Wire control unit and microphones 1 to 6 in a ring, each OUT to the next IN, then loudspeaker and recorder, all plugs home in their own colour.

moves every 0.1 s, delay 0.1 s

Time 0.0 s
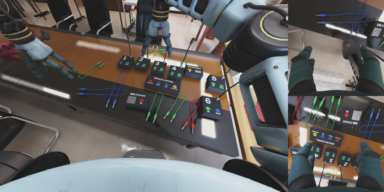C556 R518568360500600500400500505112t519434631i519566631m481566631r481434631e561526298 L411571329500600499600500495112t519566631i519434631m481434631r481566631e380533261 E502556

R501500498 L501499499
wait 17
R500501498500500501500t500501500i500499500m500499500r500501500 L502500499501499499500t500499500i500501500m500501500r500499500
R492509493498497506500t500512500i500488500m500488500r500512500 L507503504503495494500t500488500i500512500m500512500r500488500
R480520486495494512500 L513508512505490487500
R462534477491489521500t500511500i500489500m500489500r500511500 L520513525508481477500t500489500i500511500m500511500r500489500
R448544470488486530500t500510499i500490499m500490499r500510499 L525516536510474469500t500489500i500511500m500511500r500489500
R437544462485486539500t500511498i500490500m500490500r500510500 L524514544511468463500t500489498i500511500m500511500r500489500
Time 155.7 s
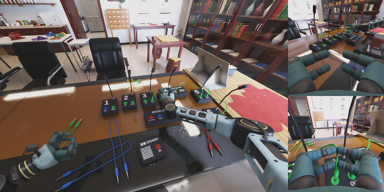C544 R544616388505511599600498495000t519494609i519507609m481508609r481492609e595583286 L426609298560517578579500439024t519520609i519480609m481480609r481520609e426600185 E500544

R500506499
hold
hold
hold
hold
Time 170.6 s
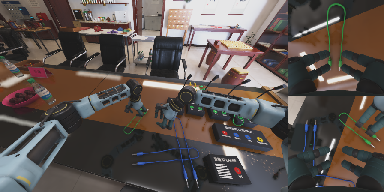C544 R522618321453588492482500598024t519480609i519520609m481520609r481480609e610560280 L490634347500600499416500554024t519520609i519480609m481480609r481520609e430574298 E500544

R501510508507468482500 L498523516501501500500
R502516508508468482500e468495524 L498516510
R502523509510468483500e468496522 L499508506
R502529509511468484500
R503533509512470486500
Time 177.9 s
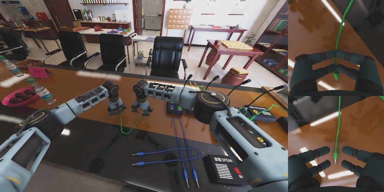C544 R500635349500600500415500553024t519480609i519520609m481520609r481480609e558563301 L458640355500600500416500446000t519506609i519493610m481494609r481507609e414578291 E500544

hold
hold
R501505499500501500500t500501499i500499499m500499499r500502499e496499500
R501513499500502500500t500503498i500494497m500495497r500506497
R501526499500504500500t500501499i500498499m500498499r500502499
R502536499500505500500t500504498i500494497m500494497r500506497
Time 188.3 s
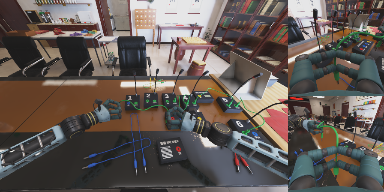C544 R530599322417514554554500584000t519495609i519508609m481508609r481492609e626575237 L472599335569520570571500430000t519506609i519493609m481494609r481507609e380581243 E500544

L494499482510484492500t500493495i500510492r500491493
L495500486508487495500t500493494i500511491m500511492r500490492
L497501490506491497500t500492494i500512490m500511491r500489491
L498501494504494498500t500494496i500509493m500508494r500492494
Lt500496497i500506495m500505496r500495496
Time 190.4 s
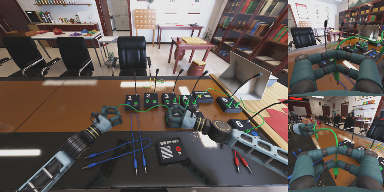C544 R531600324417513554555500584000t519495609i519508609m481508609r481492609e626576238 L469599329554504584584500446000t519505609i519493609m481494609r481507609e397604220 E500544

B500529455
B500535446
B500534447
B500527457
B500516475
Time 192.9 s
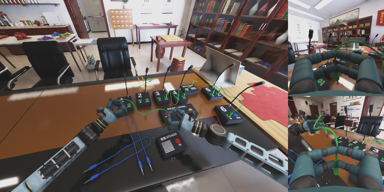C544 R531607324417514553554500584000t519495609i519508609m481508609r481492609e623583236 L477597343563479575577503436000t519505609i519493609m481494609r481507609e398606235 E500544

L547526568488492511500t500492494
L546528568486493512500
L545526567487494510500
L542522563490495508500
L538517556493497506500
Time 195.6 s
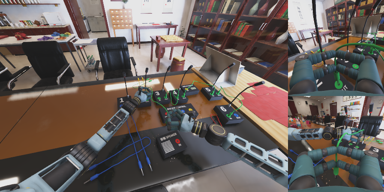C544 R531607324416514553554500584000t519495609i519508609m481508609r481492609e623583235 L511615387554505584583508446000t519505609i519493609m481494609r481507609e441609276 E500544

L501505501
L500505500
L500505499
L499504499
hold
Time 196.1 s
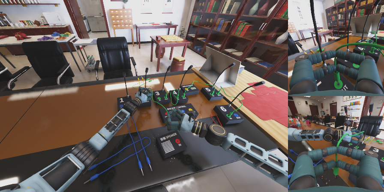C544 R531607324416514553554500584000t519495609i519508609m481508609r481492609e623583235 L512617388554505584583508446000t519505609i519493609m481494609r481507609e442609276 E500544

hold
hold
L500504498
L500510498
L501515498
L501518498i500507495m500506496r500494496
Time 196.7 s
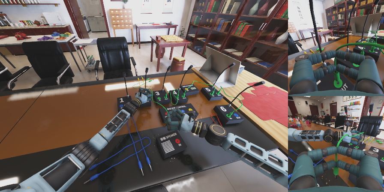C544 R531607324416513553554500584000t519495609i519508609m481508609r481492609e623583235 L512619388554505584583508446000t519505609i519493609m481494609r481507609e442609276 E500544

L500517498t500495496i500508494m500507495r500493495
L499518499t500494496i500509493m500508494r500492494
L499517499t500494495i500510492m500509493r500491493
L499515500t500493494i500511491m500510492r500490492
Lt500492494i500512490m500511491r500489491
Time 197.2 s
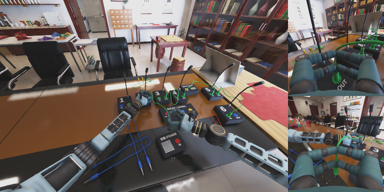C544 R531607324416513553554500584000t519495609i519508609m481508609r481492609e623583236 L513624388554505584583509446000t519505609i519493609m481494609r481507609e444609277 E500544

hold
hold
L499512500498500500500
hold
hold
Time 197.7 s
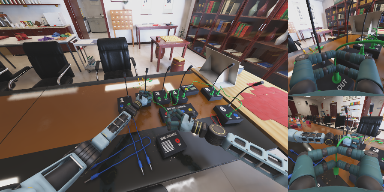C544 R531607324416513553554500584000t519495609i519508609m481508609r481492609e623583237 L513624389554505584583509445000t519505609i519493609m481494608r481506609e444608278 E500544

hold
L498514500
L498515500
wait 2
L498508500
L498501500t500493494
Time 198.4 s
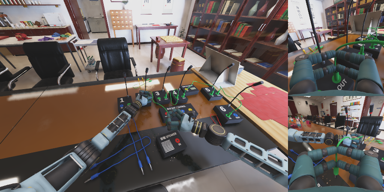C544 R531607324416513553554500584000t519495609i519508609m481508609r481492609e623583237 L513624389555505584583509445000t519505609i519493609m481494608r481506609e444608279 E500544

L499500500t500498496i500506494m500506495r500495495
Lt500507499i500496498m500495499r500505499
Lt500514500i500488500m500487501r500513501
Lt500515501i500485501m500486501r500514501
Lt500510501i500489501m500487501
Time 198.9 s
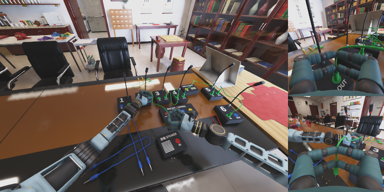C544 R531607324416514553554500584000t519495609i519508609m481508609r481492609e623583236 L513624388554507584583508445004t519511608i519491608m481490608r481510608e443608277 E500544

Lm500494500r500505500
L499498498501500500500m500498500
Lm500501500
L499499499
hold
Lt500501501
hold
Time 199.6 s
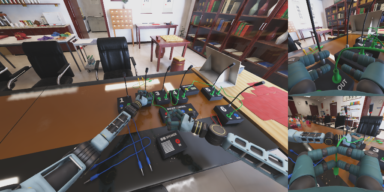C544 R531607324416514553554500584000t519495609i519508609m481508609r481492609e623583235 L512624387554506584583509445025t519521609i519480609m481480609r481520609e443609276 E500544

hold
R487499496501502501500 L492497489
R475500493502504502500e491520500 L485494477
R467499491503512503500 L476492462t500499500
R467499491504520504500 L469490450
R474497493503529504500i500493495m500494496r500506495 L463490441e454518448
R482498495503534503500t500505496i500492494m500493495r500507494 L459490435501501500500e451513443
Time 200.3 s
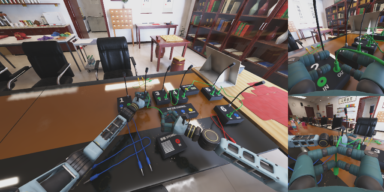C544 R523607322422510562562500578000t519495609i519508609m481508609r481492609e620589235 L506622378554506584583508445024t519520610i519480609m481480609r481520609e436614267 E500544

R488499496502536501500i500491494m500492494r500508494 L457491432e450507439
R491500496501537500500i500492495m500493495r500507495e451554483 L457491431e452501436
R493500497500538500500i500491494m500492494r500508494e437558477 L456492431
R494501497500538500500t500506495i500490493m500491493r500509493 L456491431
R494501497500538500500t500507494i500489491m500490492r500510491 L454491432
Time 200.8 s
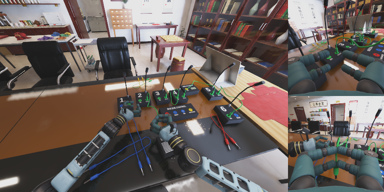C544 R518606322459505591591499541000t519495609i519508609m481508609r481492609e606606232 L489619353554507584583509445024t519520609i519480609m481480609r481520609e417618243 E500544

R493501497501538500500i500488491m500489491r500511491 L452490435500499500500
R493500497501539500500 L447489442499496501500
R494499501501538500500 L442487453498493503500
R499499515501536500500 L436485476496489505500
R505501534501532500500t500506495i500490492m500491493r500509493 L433484498493485506500
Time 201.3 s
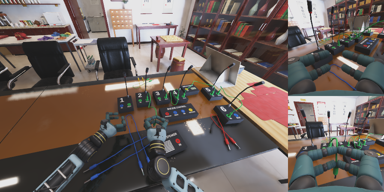C544 R517607322510504599599499490000t519496609i519508609m481507609r481493609e574622226 L469615329552508585585509448024t519520609i519480609m481480609r481520609e401606217 E500544

R513503554501523500500t500504497i500493495m500494496r500506496 L430484514490482507500e483479491
R520504569500514500500t500505497i500492494m500493495r500507495 L427485521488481507500
R525504577500506501500t500506496i500491493m500492494r500508494e487496550 L425485518486482505500
R527505580t500507495i500489492m500491493r500510492e496493552 L423485512485483503500
R528505580i500488491m500490492e500490553 L422487499483487500500
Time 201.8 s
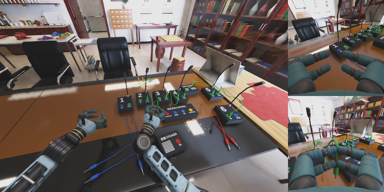C544 R523608342540502592592499460000t519495609i519508609m481507609r481492609e555623240 L441610332532524592593511465024t519520609i519480609m481480609r481520609e392595212 E500544

R527505578t500508494i500488490m500489491r500511491e500487552 L426490488483492498500e474438485
R524505568 L439493477486497495500e486444476
R521505556 L453495470491502493500e505471467
R518505547 L461496465495505492500e520497461
R516505541 L467498454501509492500e544530453
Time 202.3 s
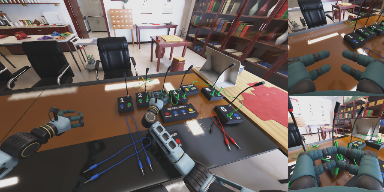C544 R532610371541502591591500459000t519496609i519508609m481507609r481493609e554618259 L414608328525543587596501472024t519520609i519480609m481480609r481520609e384574206 E500544

R515505538 L475499443508514491500e567557454
R513504531 L486500437514517491500e582568463
R511503523 L497500437518518492500e583564478
R508502514 L502500446519515495500e568547489
Rt500507495i500489491m500490492r500510492 L504501455517512496500e549530495
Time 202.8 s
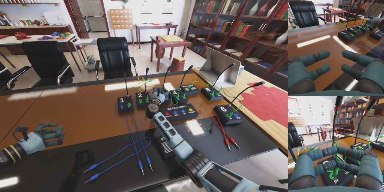C544 R537612385541503591591500459000t519496609i519508609m481507609r481493609e554613269 L404608307543533584590494456024t519520609i519480609m481480609r481520609e407592189 E500544

Rt500505497i500492494m500493495r500507495 L503501467513509498500
Rt500504498i500494496m500495497r500505497 L501501477509506498500
L501500486
Rt500504497r500505496
Rr500506496
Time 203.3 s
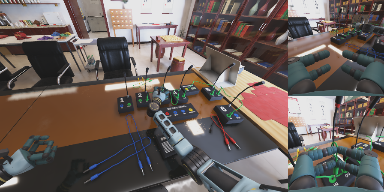C544 R538612387540503592592500460000t519496609i519508610m481507609r481492609e554612271 L405608294554518583584500446024t519520609i519480609m481480609r481520609e421600187 E500544

Ri500493495
hold
hold
hold
hold
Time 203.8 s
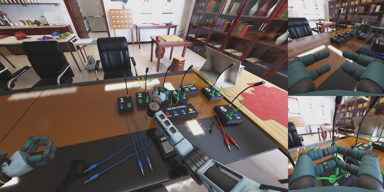C544 R538612387540503592592500460000t519496609i519508610m481507609r481492609e554612270 L405608293554517582584500445024t519520609i519480609m481480609r481520609e421600187 E500544

hold
R502500500
L502500500
hold
hold
R501499499 L501499499
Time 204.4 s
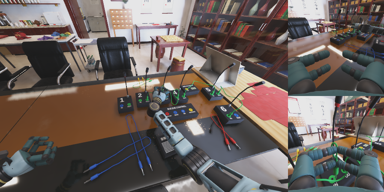C544 R538612387540503592592500460000t519496609i519508610m481507609r481492609e554612271 L405608294554517582584500445024t519520609i519480609m481480609r481520609e421600187 E500544

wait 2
R497500501
R494502502499500500500
R493503503
R495504503
R497504503499500500500
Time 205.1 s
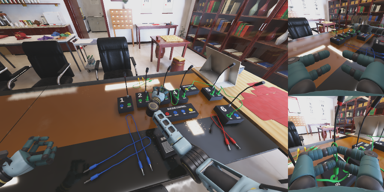C544 R536613388540504592592500460000t519496609i519508610m481507609r481492609e553612271 L405608294554517582584500445024t519520609i519480609m481480609r481520609e421600187 E500544

R500505503
R501506503
R502506503
R502506503
R502506503
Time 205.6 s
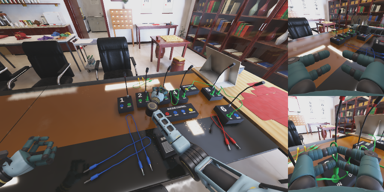C544 R536615390540504591592499460000t519496609i519508610m481507609r481492609e552610273 L405608294554517582584500445024t519520609i519480609m481480609r481520609e421600187 E500544

R501506501
R501505499
R501504498
hold
R501501499
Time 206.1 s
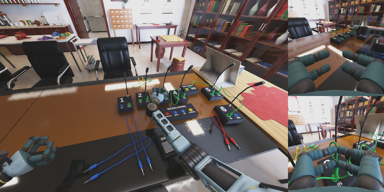C544 R536618390540504592592499460000t519496609i519508610m481507609r481492609e552610273 L405608294554517582584500445024t519520609i519480609m481480609r481520609e421600187 E500544

hold
hold
hold
R500504500
R500509500
R500514501
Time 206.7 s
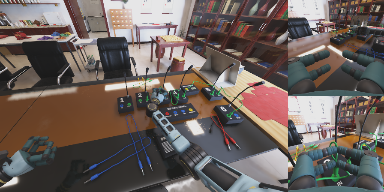C544 R536618390540504592592499460000t519496609i519508610m481507609r481492609e552610274 L405608294554517582584500445024t519520609i519480609m481480609r481520609e421600187 E500544

R501516501
R501518500m500494496
R501518500t500505496i500492494m500493495r500508494
R501516500m500494496r500507495
R502515500t500503498i500495496m500496497r500504497
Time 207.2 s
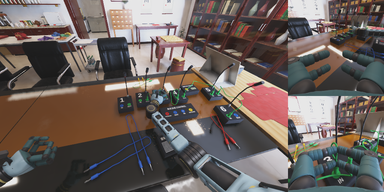C544 R536623391540504592592499460000t519496609i519508610m481508609r481493609e551609276 L405608294554517582584500445024t519520609i519480609m481480609r481520609e422600188 E500544

R501512500i500494496r500504497
R501509500t500504497m500495496r500505497
Ri500493495m500494495r500505496
Rm500493495r500506496
Rt500505496i500492494m500492494r500506495
Ri500491494r500507495
Rt500506495i500491493m500491493
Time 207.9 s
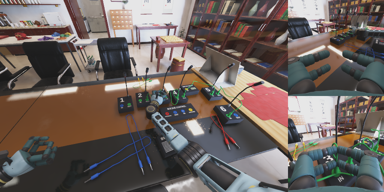C544 R536624392540504592592499460000t519496609i519508610m481508610r481493609e551609276 L405608294554517582584500445024t519520609i519480609m481480609r481520609e421600188 E500544

Ri500490492r500508494
R502510500m500490492
R502511500t500507495i500489492r500509493
Rt500507494i500488491m500489491
Rm500488491r500510492
R501511500t500508494i500488490m500488490
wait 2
R501512499
R501514499
hold
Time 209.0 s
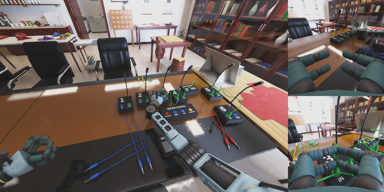C544 R536625392540504592592499460000t519496609i519508610m481508609r481494608e550608277 L405608294554516582584500445024t519520609i519480609m481480609r481520609e422600189 E500544

hold
hold
R502515500
R502516500
hold
hold
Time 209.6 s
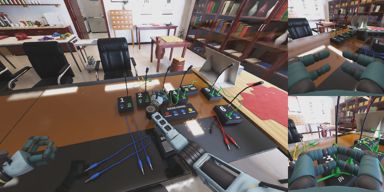C543 R536625392540503592592499460000t519496609i519508610m481508609r481494609e550608277 L405608294554516582584500445024t519520609i519480609m481480609r481520609e422600189 E500544

hold
R501515499r500511491
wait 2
R502517499
R502518499
R502519499
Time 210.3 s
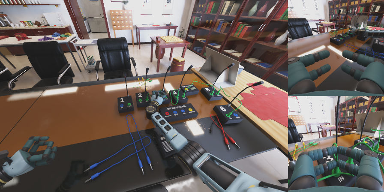C543 R536625393540503592592499460000t519496609i519508610m481508610r481494609e550608278 L405608294554516582584500445024t519520609i519480609m481480609r481520609e422600189 E500544

R502518499i500487490
R502510499
R502502499i500488490r500510491
R502500499t500502496i500493493m500493492r500505494
Rt500492499i500504498m500503497r500494499
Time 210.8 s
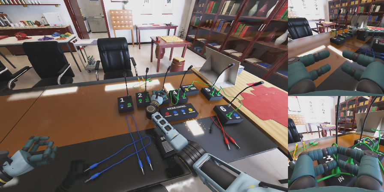C544 R536625392540504592592499460000t519496609i519508610m481508610r481494609e550608277 L405608294554517582584500445024t519520609i519480609m481480609r481520609e421600188 E500544

Rt500485500i500511499m500511499r500487500
Rt500485501i500513501m500512500r500486502
Rt500490501m500512501r500486502
Rt500496500m500507501r500490501
Rm500504500r500493500
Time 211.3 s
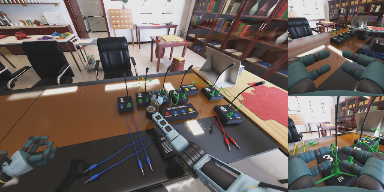C544 R536625391540505592592499460023t519480609i519519609m481520609r481480609e550609274 L405608294554517582584499445024t519520609i519480609m481480609r481520609e421600187 E500544

hold
Rr500498500
Rr500499500
Rm500500501r500501500
Rm500499501r500502500
Rr500503500
Rm500499500r500503500
R501499498m500499500r500503500
R503498492
R505496484m500499500r500502500e510510487
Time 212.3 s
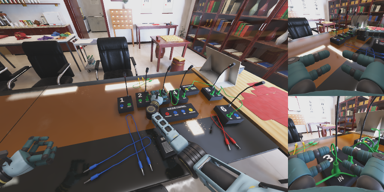C544 R536625391540504592592499460025t519480609i519520609m481521609r481479609e551609274 L405608294554517582584500445024t519520609i519480609m481480609r481520609e421600187 E500544

R506493475e514515479
R505489467e515518472
R500485457e513521465
R495481448e511521459
R488478438r500499500e507520455
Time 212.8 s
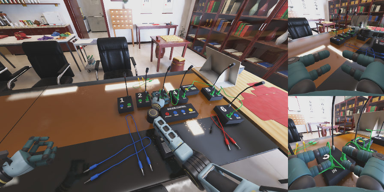C544 R537622381540505592592499460025t519480609i519520609m481520609r481481609e555615266 L405609294554517582584500445024t519520609i519480609m481480609r481520609e421600187 E500544

R483477432e504517453
R480478432
R479480437
R482484447
R485488457
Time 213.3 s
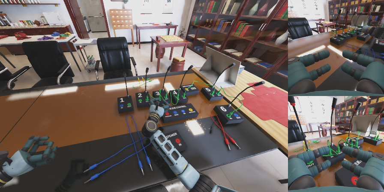C544 R530614357539505592592499461025t519480609i519520609m481520609r481480609e557622248 L405608294554517582584500445024t519520609i519480609m481480609r481520609e421600188 E500544

R489491469
R492494479
hold
hold
R500499498
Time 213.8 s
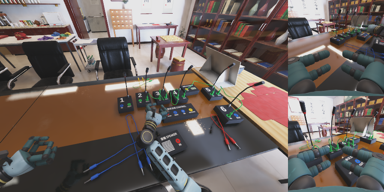C544 R525610344540505592592499460025t519480609i519520609m481520609r481480609e555623240 L405608294554517582584500445024t519520609i519480609m481480609r481520609e421600188 E500544

hold
hold
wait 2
R500490498 L490493500499497501500t500498499i500501499m500501499r500498499
R500478497 L477485500499494501500t500496497i500506497m500505497r500494497
R499463495e493499504 L462475500498489502500t500498499i500502499m500502499r500498499
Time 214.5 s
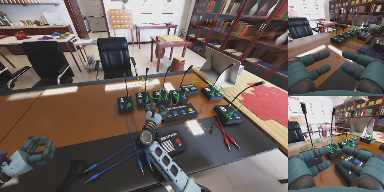C544 R525609344540505592592499460025t519480609i519520609m481520609r481480609e555623240 L404608294553517583584500446023t519519609i519480608m481480608r481520609e421600187 E500544

R498454493 L450468500497485502500t500496498i500506497m500506497r500494497e487499506
R497456491 L441462500496482502500t500500501i500500501m500500501r500499501e483498507
R497464490 L434458500496480502500t500497499i500505498m500505498r500495498e477493508
R498480490 L431455500496479502500t500501502i500499503m500498503r500502503e472490509
R498492492 L429454500496478502500r500502502e470491513
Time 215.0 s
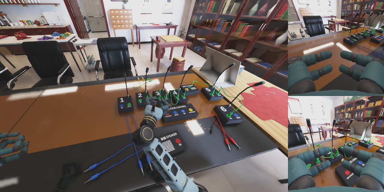C544 R523593341540505592592499460025t519480609i519520609m481520609r481480609e551622241 L382595294535523591593500465014t519516608i519485607m481485606r481514607e415598189 E500544

R499500495 L428453500496478501500
L428453501496478501500m500499501
L428453501496478501500i500499500e464482518
R501500499 L428454500496477501500e465479519
L427453500496477500500e464480526
